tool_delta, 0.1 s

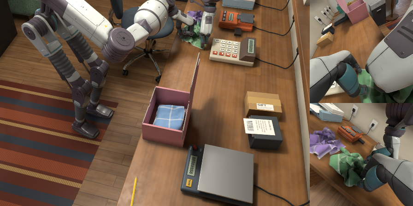R 168 964 1366, 0 100 0, 99 0 -10, 0, tips 21 48 153, 24 69 155, 8 54 93. L 267 964 1325, -3 97 23, -1 -23 97, 30, tips 21 -23 153, 22 -93 155, 9 -54 93. Base. Camera 1743, 0 75 66, 100 0 0

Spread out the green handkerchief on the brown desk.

R500500500500500500501t500504500i501495500m500500500 L500499503502500500502t500499500i499497500m500500500 B500500500
